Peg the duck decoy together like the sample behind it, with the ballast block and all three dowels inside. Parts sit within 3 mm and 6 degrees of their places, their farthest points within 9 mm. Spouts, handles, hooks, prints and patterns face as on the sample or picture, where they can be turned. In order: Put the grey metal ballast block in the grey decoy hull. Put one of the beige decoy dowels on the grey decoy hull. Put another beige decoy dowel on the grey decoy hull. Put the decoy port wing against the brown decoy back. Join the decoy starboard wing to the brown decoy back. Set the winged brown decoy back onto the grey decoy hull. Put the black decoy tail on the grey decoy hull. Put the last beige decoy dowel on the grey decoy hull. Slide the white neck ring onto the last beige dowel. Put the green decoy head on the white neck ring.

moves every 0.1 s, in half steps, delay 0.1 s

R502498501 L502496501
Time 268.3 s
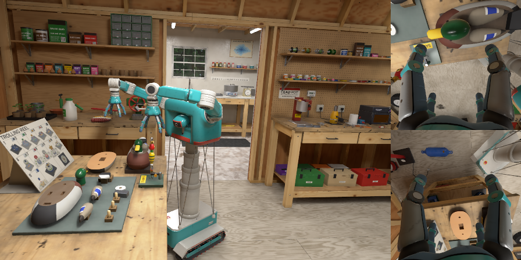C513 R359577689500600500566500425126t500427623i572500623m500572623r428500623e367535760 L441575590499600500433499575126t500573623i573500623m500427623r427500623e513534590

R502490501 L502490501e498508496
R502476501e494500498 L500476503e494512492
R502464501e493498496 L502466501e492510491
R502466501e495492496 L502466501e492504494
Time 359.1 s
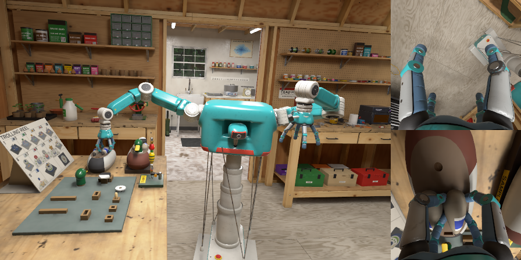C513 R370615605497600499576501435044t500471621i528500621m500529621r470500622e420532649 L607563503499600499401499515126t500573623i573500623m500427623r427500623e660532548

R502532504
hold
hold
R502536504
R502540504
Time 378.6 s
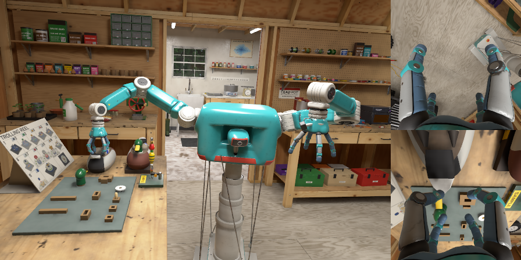C513 R379602558501599489579493439059t500463623i537500623m500536623r465500622e420523617 L603562467499600499401499513126t500573623i573500623m500427623r427500623e656532512

R560500407506500499500t500503500i497500500m500497500r502500500
R558504405504500501500t500504501i497500501m500496501r503500501
R560506407504500501500t500502502i499500502m500500502r500500502
R560510407504500501500t500504501i497500501m500497501r503500501
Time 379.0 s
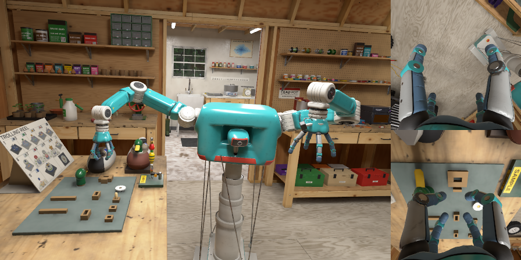C513 R390603540501600493579495439049t500468623i532500623m500530623r470500623e416529610 L603562467499600499401499513126t500573623i573500623m500427623r427500623e656532512

R557514407504500501500t500505500i495500500m500495500r505500500
R557516407504500501500t500506500i495500500m500494500r505500500
R558518408504500501500t500506500i495500500m500494500r505500500
R558518408504500501500t500506500i495500500m500495500r505500500
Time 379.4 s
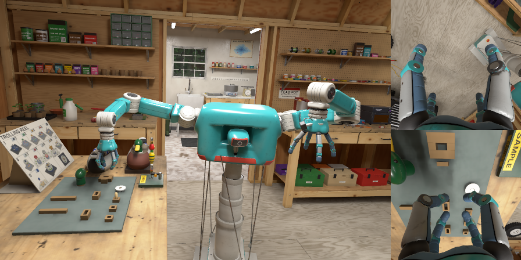C513 R404608517500600497579498438035t500476624i526500623m500524623r475500623e411546590 L603562467499600499401499513126t500573623i573500623m500427623r427500623e656532512

R557522410504500501500t500506500i495500500m500494500r505500500e510550407
R555526416t500505500i495500500m500495500r505500500e517544408
R542524434502500501500i495500500r504500500e519534427
R529520456t500507497i491500496m500491496r509500496e515520450
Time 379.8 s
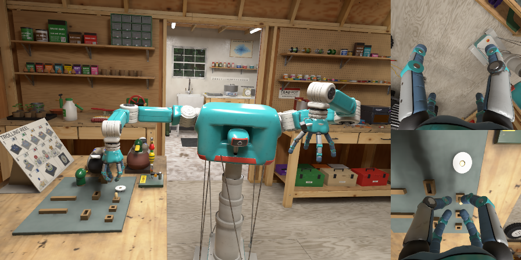C513 R416613499500600500579500438023t500482624i520500623m500519623r480500623e414556572 L603563466499600499401499513126t500573623i573500623m500427623r427500623e656532512

R515510479t500501500i497500500m500499500r502500500e509510474
R506502492t500499500
Ri502500502
R502498501
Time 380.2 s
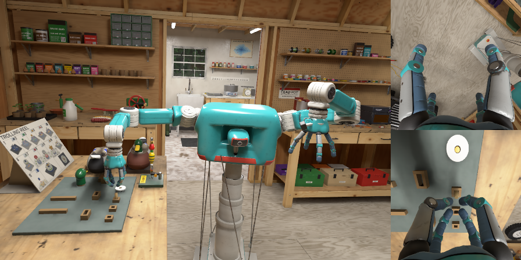C513 R418615496499600500579500438021t500483623i517500623m500517623r483500623e415557568 L603562467499600499401499513126t500573623i573500623m500427623r427500623e656532512

hold
hold
hold
R502512501501498498500
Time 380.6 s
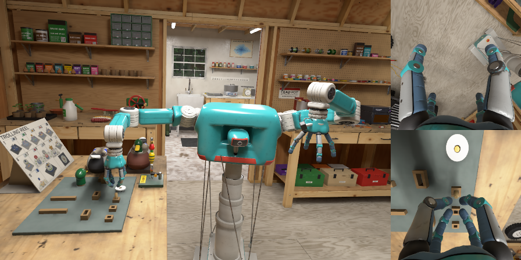C513 R418615496499600500579500438022t500482623i518500623m500517623r482500623e415557568 L603562467499600499401499513126t500573623i573500623m500427623r427500623e656532512

R502528501
R502540501
R500542503t500504500i495500500m500495500r504500500
R502534501t500505500r505500500
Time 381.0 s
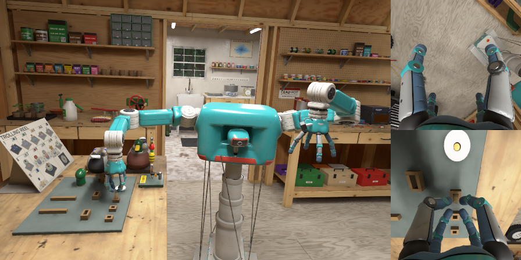C513 R418623496500600501579500439020t500483623i517500623m500517624r483500623e416561567 L603563467499600499401499513126t500573623i573500623m500427623r427500623e656532512

R500524500t500505500i494500500m500494500r505500500
R500510500t500505500i495500500m500495500r505500500
Rt500503499i495500498m500495498r505500498
Rt500510495i484500491m500484491r515500492
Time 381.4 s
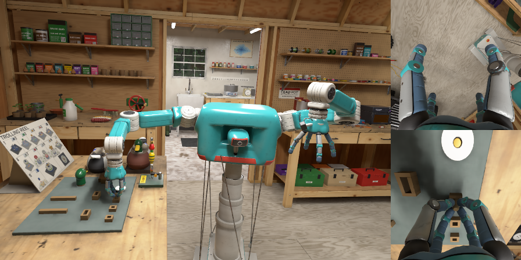C513 R418627496500600501579500439009t500488623i511500624m500511624r488500623e416562567 L603562467499600499401499513126t500573623i573500623m500427623r427500623e656532512

Rt500517489i475500482m500474482r525500483
Rt500520486i471500477m500471477r529500478
Ri472500478m500472478r528500479
Ri472500479r527500479
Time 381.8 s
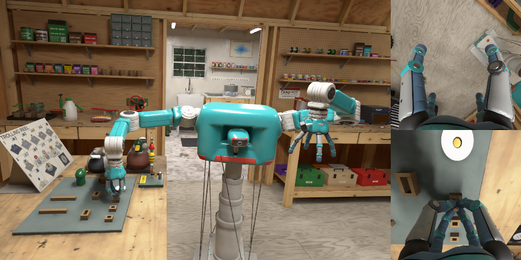C513 R418627496500600500579500439005t500490622i509500622m500509622r490500622e416562567 L603562467499600499401499513126t500573623i573500623m500427623r427500623e656532512

hold
Ri473500479
hold
R500486503
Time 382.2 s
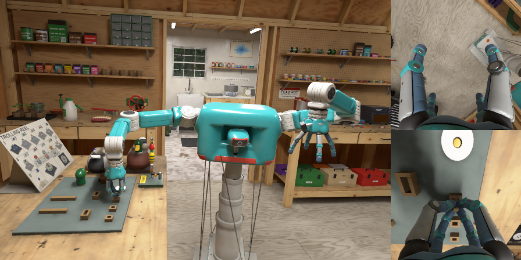C513 R418627496500600500579500439005t500490622i509500622m500509622r490500622e416562567 L603562467499600499401499513126t500573623i573500623m500427623r427500623e656532512

R500468503
R494458513
R486464533
R474470559
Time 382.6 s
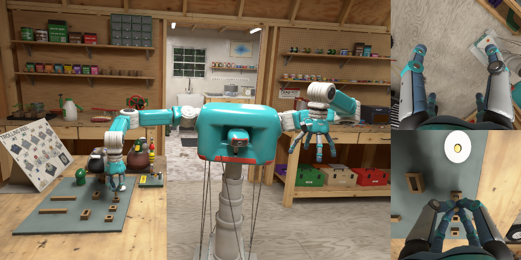C513 R417620499500600500579500439005t500490622i509500622m500509622r491500622e414558571 L603563466499600499401499513126t500573623i573500623m500427623r427500623e656532512

R466466581
R460462594
R458464598
R458466598
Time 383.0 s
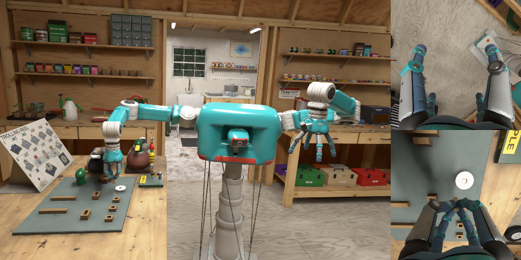C513 R410614515500600500579500439005t500490622i509500622m500509622r491500622e411551584 L603562467499600499401499513126t500573623i573500623m500427623r427500623e656532512

R456468599501500498500
R456468599
R456470599
R456472599
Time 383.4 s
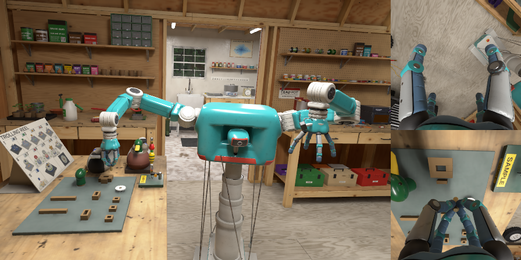C513 R400607535500600500579500439005t500490622i509500622m500509622r491500622e413537602 L603562467499600499401499513126t500573623i573500623m500427623r427500623e656532512

R456472599
R456472599e538448555
R456476599
R455478601
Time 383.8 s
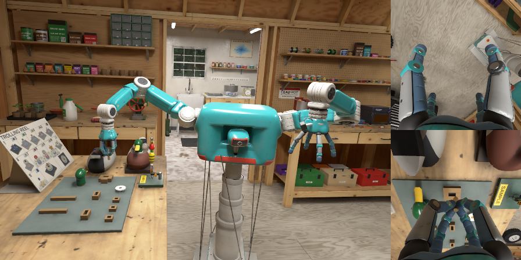C513 R391602557500600500579500439005t500490622i509500622m500509622r491500622e420523615 L603563467499600499401499513126t500573623i573500623m500427623r427500623e656532512

R455478601
R455480601
R455482601
R454486602e517494533
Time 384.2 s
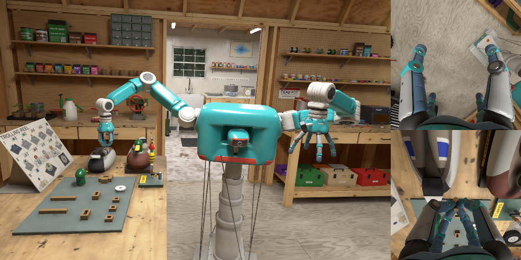C513 R380597581500600501579500439005t500490622i509500622m500509622r491500622e429515625 L603562467499600499401499513126t500573623i573500623m500427623r427500623e656532512

R455490601e513502529
R455494601e508506522
R455498601e503510518
R456508599
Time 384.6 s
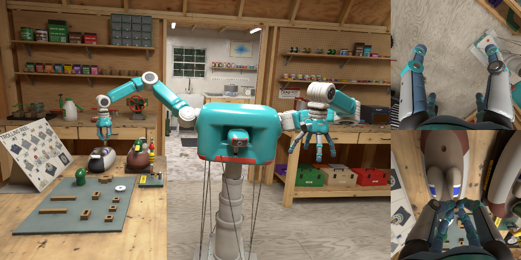C513 R371596600500600501579500439005t500490622i509500622m500509622r491500622e431515630 L603563467499600499401499513126t500573623i573500623m500427623r427500623e656532512

R455520598
R463526581
R475526555
R486520533
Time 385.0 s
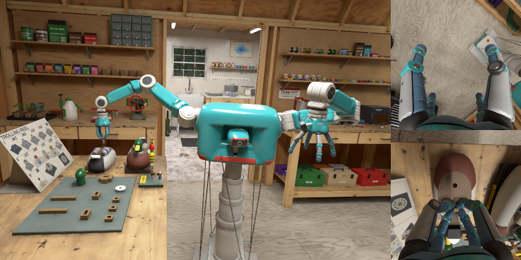C513 R363600619501600501579500439005t500490622i509500622m500509622r491500622e429520632 L603562467499600499401499513126t500573623i573500623m500427623r427500623e656532512

R493512515
R498504506
hold
hold
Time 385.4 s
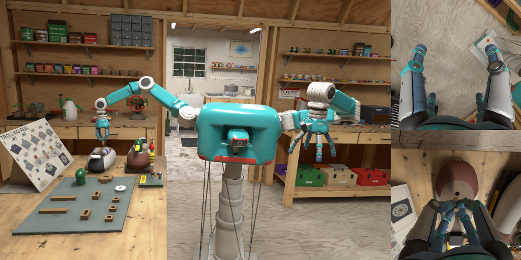C513 R361603622500600501580500439005t500490622i509500622m500509622r491500622e427522631 L603562467499600499401499513126t500573623i573500623m500427623r427500623e656532512

Ri473499480
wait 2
R503510505497502500500t500526479i464500467m500464465r536500466
R506522508493502499500t500529475i462500461m500461459r538500460
R505524507
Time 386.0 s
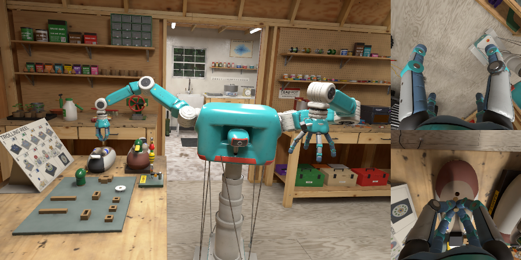C513 R362605622500600500579500439005t500491622i509500622m500509622r491500622e427522632 L603562467499600499401499513126t500573623i573500623m500427623r427500623e656532512

R503520503497500500500r538500460
R502516501
R500514500
hold
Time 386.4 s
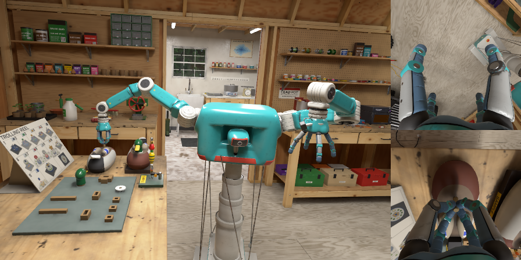C513 R362609623500600498579498439004t500491621i509500622m500509622r491500622e426523632 L603562467499600499401499513126t500573623i573500623m500427623r427500623e656532512

hold
hold
R502512501
R502522501
R500532503e491516498
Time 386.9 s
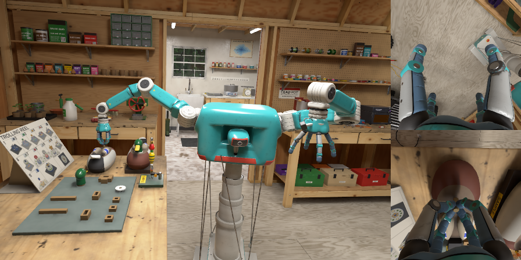C513 R362610623500600498579499438004t500491621i509500621m500509622r491500621e426524632 L604563467499600499401499513126t500573623i573500623m500427623r427500623e656532512

R499540502e488518498
R499542502i461500459m500461458
R500538503
R500534503
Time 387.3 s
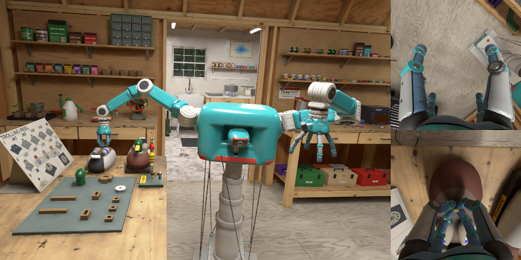C513 R362614622499600497579499438004t500491621i509500621m500509622r491500621e425526631 L604563467499600499401499513126t500573623i573500623m500427623r427500623e656532512

hold
hold
hold
R499514502t500522483i468500472m500467471r532500472
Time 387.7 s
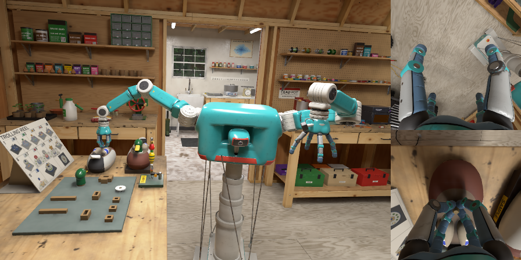C513 R362614623499600497579499438004t500492621i509500621m500509621r491500621e424526631 L604563467499600499401499513126t500573623i573500623m500427623r427500623e656532512

R499500502t500508495i487500493m500487493r513500493
R500498503t500499500i501500500m500501500r500500501
R500500503t500498500i501500500m500501500r499500500
Rt500497499i502500499m500502499r498500499
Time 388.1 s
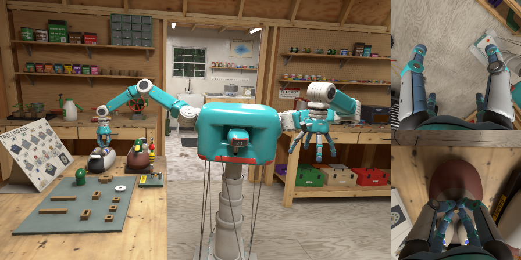C513 R362614623500600498579498439008t500489621i510500622m500511622r489500622e425526632 L603562467499600499401499513126t500573623i573500623m500427623r427500623e656532512

Rt500498500i502500500m500502500r498500499
Rt500498500i502500500m500501500
Rt500500501m500501500
Rt500501500
Rt500501500
hold
Rt500498500i502500500m500502500r498500500
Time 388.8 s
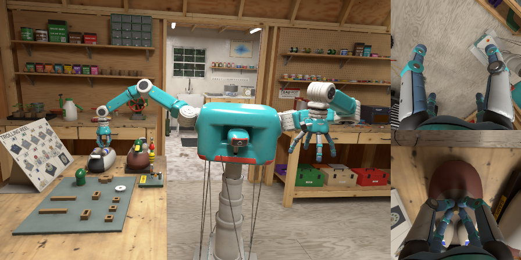C513 R362614623500600498579498439012t500488621i513500622m500514622r486500622e425526631 L603562467499600499401499513126t500573623i573500623m500427623r427500623e656532512

R500494500t500496501i503500501m500503501r497500501
R500480500i504500501m500503501r497500501
R500464497t500497501
R494460479t500498501i502500501r498500501
R489464454t500497501i503500501m500503500r497500501
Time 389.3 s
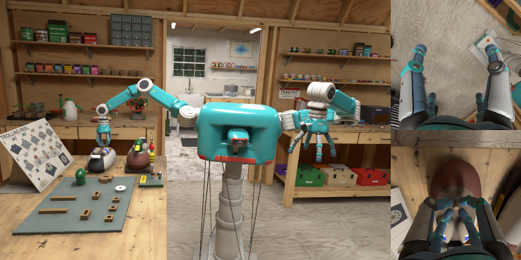C513 R362609622500600498579498439019t500484622i517500623m500516623r484500623e426524631 L603562467499600499401499513126t500573623i573500623m500427623r427500623e656532512

R492470425
R500472406t500496500i504500500m500504500r496500500
R512476398t500497500e493498481
R521480400t500496500i504500500m500504500r496500500e493500484
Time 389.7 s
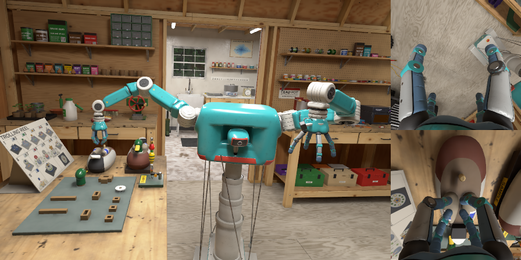C513 R361603605500600498579499439026t500480623i520500623m500519623r481500623e424522627 L603562467499600499401499513126t500573623i573500623m500427623r427500623e656532512

R526486400500500500500e493500481
R532492399t500496500i504500500m500504500r496500500e490502478
R536494400500500500500
R540496403t500497500i504500500m500504500r496500500
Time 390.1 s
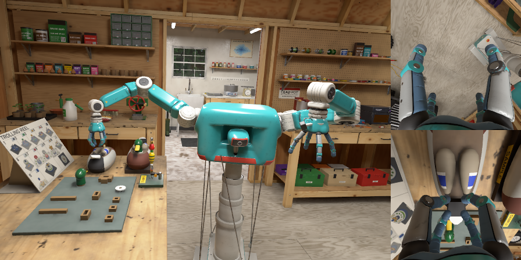C513 R367601583500600498579499439033t500476623i523500623m500523623r477500623e422523622 L603562467499600499401499513126t500573623i573500623m500427623r427500623e656532512

R545500405502500501500t500498500
R548504405t500497500i504500500m500504500r496500500
R549506408
R552508410t500496500i503500500m500504500r497500500
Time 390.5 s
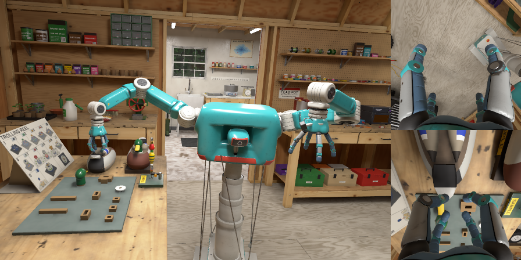C513 R375602564500600499579500439039t500473623i527500623m500526623r473500623e420525617 L603562467499600499401499513126t500573623i573500623m500427623r427500623e656532512

R555512413501500498500
R556514414t500497500i503500500m500503500r497500500
R561518415t500498500r497500500
R565522419t500497500i504500500m500503500r496500500
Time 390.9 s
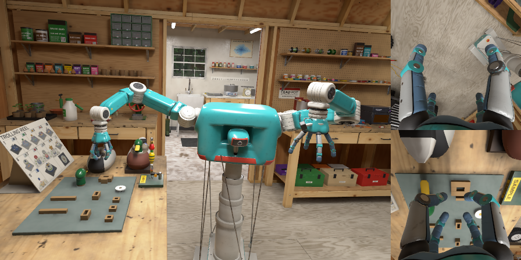C513 R389605543500600500579500439047t500469623i530500623m500530623r470500623e414533606 L603562467499600499401499513126t500573623i573500623m500427623r427500623e656532512

R568526424m500503500
R569532430t500497500i504500500m500504500r496500500
R571538440
R571542452
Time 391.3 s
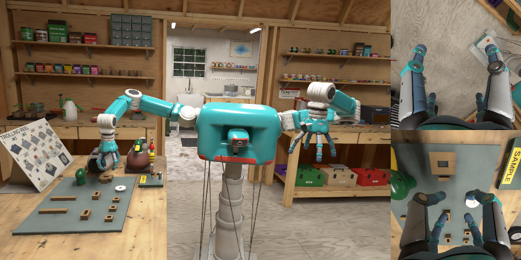C513 R403612527500600500579500438054t500466623i534500623m500534623r466500623e411542595 L603562467499600499401499513126t500573623i573500623m500427623r427500623e656532512

R557536469t500499500
R540528484
R522516495500500500500
R510506501
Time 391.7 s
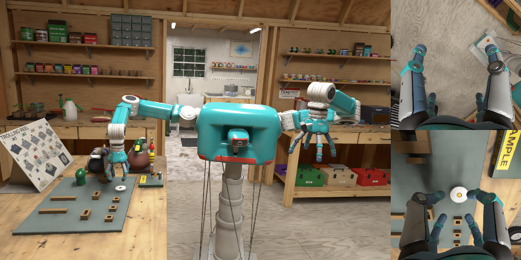C513 R414619520500600500579500439056t500465623i535500623m500535623r465500623e411546590 L603562467499600499401499513126t500573623i573500623m500427623r427500623e656532512

Re501494498
hold
hold
hold
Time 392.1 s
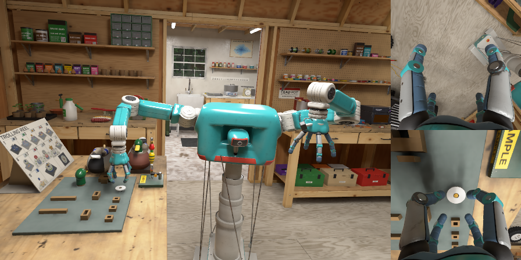C513 R415620520500600500579500438057t500465623i535500623m500535623r465500623e411546590 L603562467499600499401499513126t500573623i573500623m500427623r427500623e656532512

hold
R500512503
R500528503
R500540503502498501500
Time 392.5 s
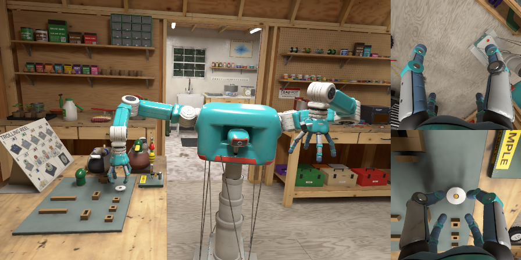C513 R415623520500600500579500438057t500465623i535500623m500535623r465500623e411546590 L603562467499600499401499513126t500573623i573500623m500427623r427500623e656532512

R502540501t500504500i495500500m500496500r504500500
R502534501t500505500m500495500r505500500
R500524500t500505500i495500500r505500500
R499510502t500505500i495500500m500495500r505500500
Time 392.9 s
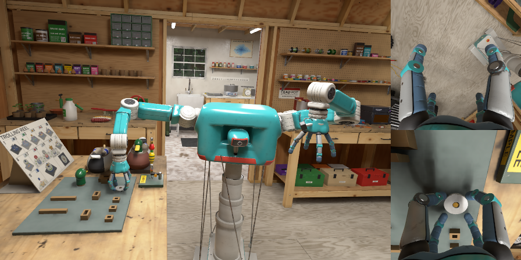C513 R415631520500600500579500439048t500469623i531500623m500531623r469500623e411551587 L603562467499600499401499513126t500573623i573500623m500427623r427500623e656532512

Rt500502500i498500500m500498500r502500500
Rt500505499i492500498m500493498r507500498
R502498501t500509497i486500495m500487496r513500495
Rt500512496i483500494m500483494r517500494
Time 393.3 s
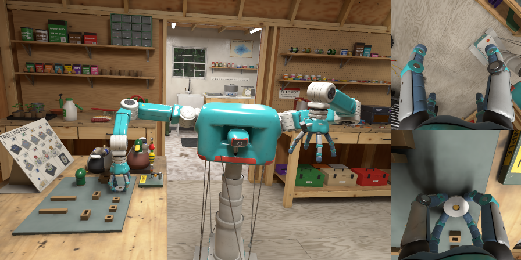C513 R415632521500600500579501439042t500472623i528500623m500528623r472500623e410551587 L603562467499600499401499513126t500573623i573500623m500427623r427500623e656532512

Ri484500494
Rt500510496
hold
hold
R499476502
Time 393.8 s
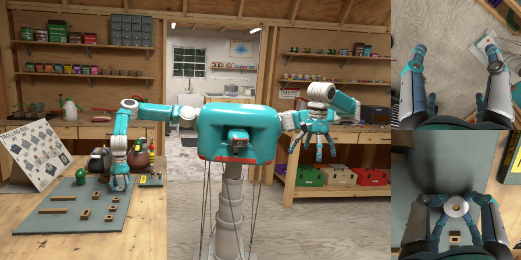C513 R415632520500600500579501439041t500473623i527500623m500528622r472500622e410551587 L603562467499600499401499513126t500573623i573500623m500427623r427500623e656532512

R499456504
R493448512
R484452523
R468452544
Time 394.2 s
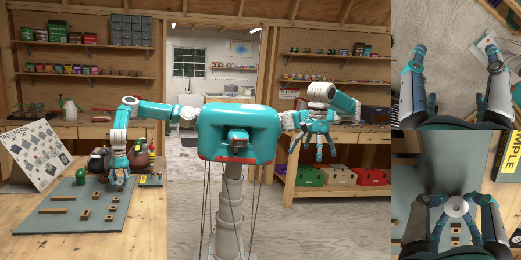C513 R413623523500600500579501439041t500473623i527500623m500528622r472500622e411546591 L603562467499600499401499513126t500573623i573500623m500427623r427500623e656532512

R452454564
R443456578
R442460582
R441462583
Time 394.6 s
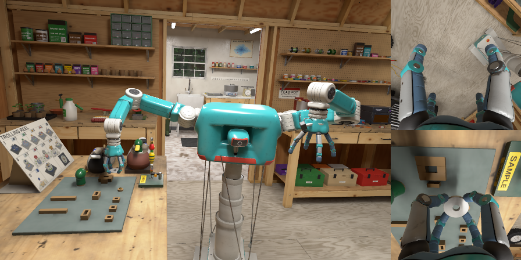C513 R402614538500600500579500439041t500473623i527500623m500528622r472500622e413535605 L603562467499600499401499513126t500573623i573500623m500427623r427500623e656532512

R441464583
R442466585
R442468585
R441470586e524474543
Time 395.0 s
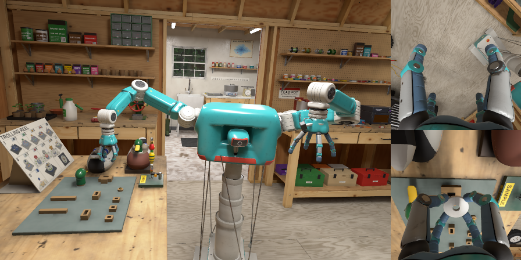C513 R389606556500600500579501439041t500473623i527500623m500528622r472500622e419525616 L603562467499600499401499513126t500573623i573500623m500427623r427500623e656532512

R443472588501500498500
R445474587
R446476590
R447478591
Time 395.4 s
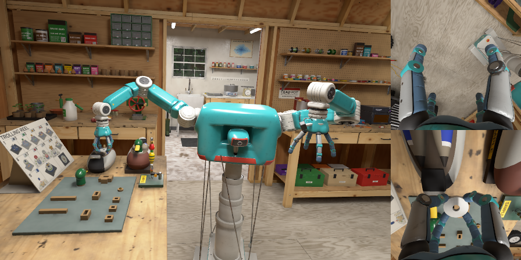C513 R379602572500600501579500439041t500473623i527500623m500528622r472500622e423522621 L603562467499600499401499513126t500573623i573500623m500427623r427500623e656532512

R449482593
R452486595
R453490596e508504522
R459496599e503510521
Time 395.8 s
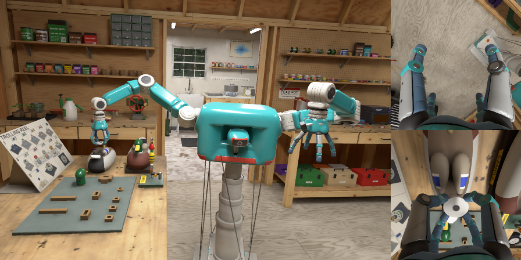C513 R368598592500600501579500439041t500473623i527500623m500528622r472500622e426520626 L603562467499600499401499513126t500573623i573500623m500427623r427500623e656532512

R465502598
R475512599
R486522592
R497526573500502500500
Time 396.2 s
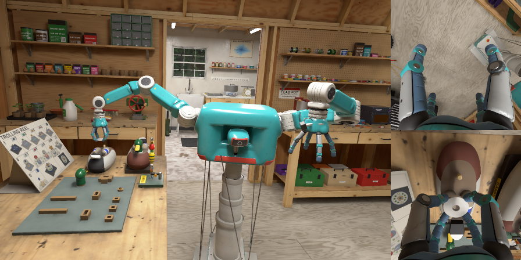C513 R361601616500600501579500439041t500473623i527500623m500528622r472500622e427522631 L603562467499600499401499513126t500573623i573500623m500427623r427500623e656532512

R506524546
R506516524500500500500
R504506511
hold
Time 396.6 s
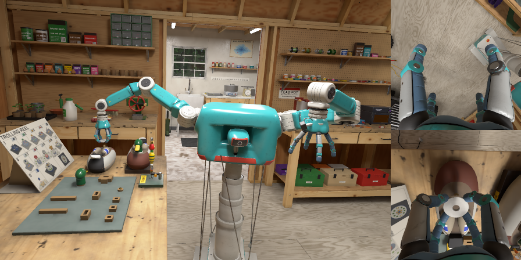C513 R362605622500600501579500439041t500473623i527500623m500528622r472500622e427523632 L603562467499600499401499513126t500573623i573500623m500427623r427500623e656532512

hold
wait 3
R503512500
R503526500498500499500
R501528498
